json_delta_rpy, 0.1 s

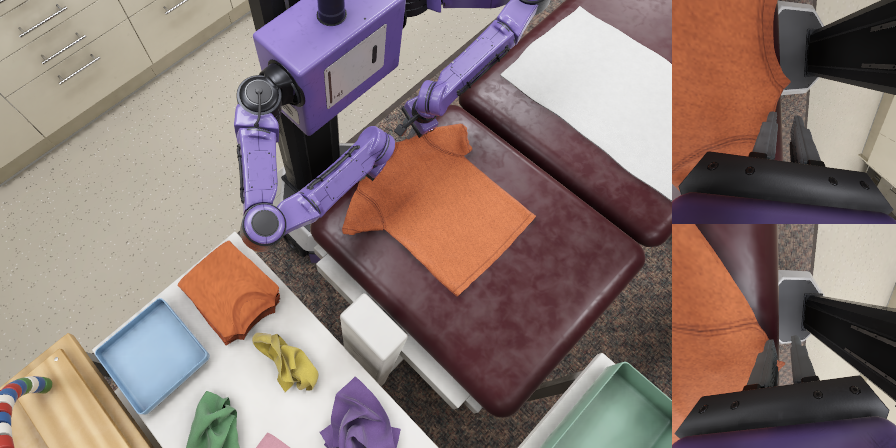R 238 -96 802, -28 0 -96, -94 -20 27, 22. L 242 105 802, -28 0 -96, -94 20 27, 22. Base. Camera 730 -573 2024, -31 24 -92, 68 73 -4

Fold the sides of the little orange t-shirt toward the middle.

{"right": {"position": {"x": 2.3, "y": 0.0, "z": 8.8}, "rotation": {"roll": -0.2, "pitch": 0.2, "yaw": -0.3}}, "left": {"position": {"x": 2.9, "y": 0.0, "z": 8.5}, "rotation": {"roll": 0.2, "pitch": 0.2, "yaw": 0.3}}}
